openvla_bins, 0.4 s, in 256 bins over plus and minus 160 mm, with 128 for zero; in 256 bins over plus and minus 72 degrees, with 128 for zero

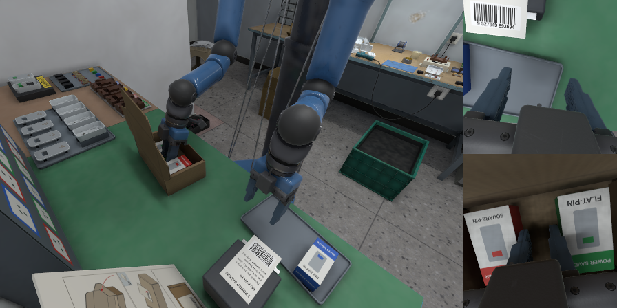R -212 9 708, -33 82 46, -62 -56 55, 25. L 75 127 511, -22 81 55, -68 -53 51, 72. Base. Camera 542, 6 -74 -67

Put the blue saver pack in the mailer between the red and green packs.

128 130 129 128 128 128 175 199 173 94 129 126 126 196 128 128 128
